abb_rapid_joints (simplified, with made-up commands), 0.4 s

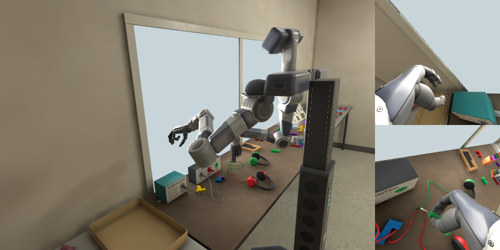R joints 32 16 -66 94 -6 -102 97, 405 -126 870, -12 26 -96, 42 -86 -29, 10, tips 15 32 124, 24 56 126, 7 58 125, -10 42 56, -22 41 51. L joints 61 62 -88 116 9 -90 74, 521 288 1102, 30 17 -94, -82 -47 -34, 31, tips 15 -24 124, 24 -70 125, 6 -70 125, -10 -40 66, -21 -39 59. Torso joints 702. Base. Camera -293 1020 1489, 68 -69 -25, -72 -69 -7
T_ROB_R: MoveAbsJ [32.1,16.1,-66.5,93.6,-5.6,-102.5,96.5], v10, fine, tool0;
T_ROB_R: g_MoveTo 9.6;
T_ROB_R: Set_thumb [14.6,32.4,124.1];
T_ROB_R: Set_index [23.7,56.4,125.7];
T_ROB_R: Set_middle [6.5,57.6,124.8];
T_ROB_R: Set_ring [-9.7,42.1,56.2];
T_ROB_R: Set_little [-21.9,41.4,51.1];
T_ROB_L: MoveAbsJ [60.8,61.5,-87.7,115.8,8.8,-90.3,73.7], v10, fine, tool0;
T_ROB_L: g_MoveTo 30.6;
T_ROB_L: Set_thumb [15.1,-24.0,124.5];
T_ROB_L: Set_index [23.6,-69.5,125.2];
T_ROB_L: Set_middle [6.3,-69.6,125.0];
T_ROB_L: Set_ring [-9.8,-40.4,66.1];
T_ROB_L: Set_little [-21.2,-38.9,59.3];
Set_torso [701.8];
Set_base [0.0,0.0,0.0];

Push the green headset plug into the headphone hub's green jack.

T_ROB_R: MoveAbsJ [24.0,13.1,-62.9,93.2,-4.2,-106.8,114.9], v150, fine, tool0;
T_ROB_R: g_MoveTo 0.0;
T_ROB_R: Set_thumb [16.6,49.4,118.3];
T_ROB_R: Set_index [21.9,47.4,122.5];
T_ROB_R: Set_middle [5.9,49.7,121.0];
T_ROB_R: Set_ring [-9.8,41.5,56.4];
T_ROB_R: Set_little [-21.6,41.4,51.0];
T_ROB_L: g_MoveTo 30.7;
T_ROB_L: Set_thumb [14.9,-23.4,124.3];
T_ROB_L: Set_index [23.1,-69.7,125.1];
T_ROB_L: Set_middle [6.2,-69.8,124.8];
T_ROB_L: Set_ring [-9.9,-40.5,65.8];
T_ROB_L: Set_little [-20.9,-38.9,59.3];
Set_base [0.0,-0.1,0.0];
